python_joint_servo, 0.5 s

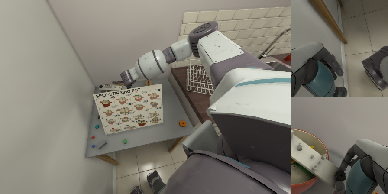R joints 96 49 -119 105 35 -68 111, 691 -298 890, 4 -2 -100, 84 -53 4, 14, tips 23 34 133, 27 81 135, 9 55 88. L joints -37 18 -9 114 2 -55 19, 80 221 561, -45 -1 -89, -89 0 45, 30, tips 21 -33 153, 30 -83 154, 6 -83 155. Torso joints 557. Base. Head -36 51. Camera 105 -45 1532, 51 -37 -78, -59 -81 0
right.servo_j([1.683, 0.862, -2.085, 1.828, 0.619, -1.187, 1.936])
right.gripper.move(0.014)
right.move_thumb(0.023, 0.034, 0.133)
right.move_index(0.027, 0.081, 0.135)
right.move_middle(0.009, 0.055, 0.088)
left.servo_j([-0.648, 0.310, -0.161, 1.989, 0.041, -0.963, 0.331])
left.gripper.move(0.030)
left.move_thumb(0.021, -0.033, 0.153)
left.move_index(0.030, -0.083, 0.154)
left.move_middle(0.006, -0.083, 0.155)
torso.move(0.557)
base.move(0.000, 0.000, 0.000)
head.move(-0.628, 0.891)

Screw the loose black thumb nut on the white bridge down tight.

right.gripper.move(0.001)
right.move_thumb(0.010, 0.043, 0.133)
right.move_index(0.039, 0.071, 0.135)
left.move_index(0.030, -0.084, 0.155)
